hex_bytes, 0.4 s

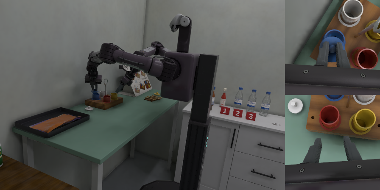R -142 354 1464, -53 84 12, 22 0 98, 44. L -317 364 1492, -1 84 54, 100 0 2, 14. Base. Camera 489, 2 25 97, 100 -8 0

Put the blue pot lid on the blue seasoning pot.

7FF8047FF8008008009908918278D37D47F9832FF0800800800
